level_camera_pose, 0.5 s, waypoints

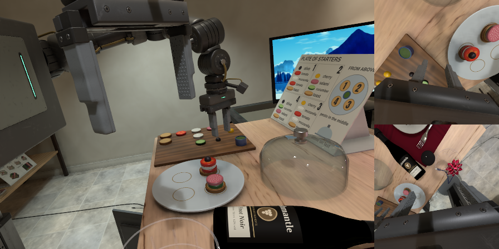R -44 43 236, 0 100 0, -61 0 -80, 110. L 71 247 681, 0 100 0, -79 -1 -62, 44. Base. Camera 349, -5 30 95, 99 15 0
R489511309500600500439500420110 L518562420500600500421499438044 B500500500

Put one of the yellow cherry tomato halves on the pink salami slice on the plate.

L532573469500600500421500438044
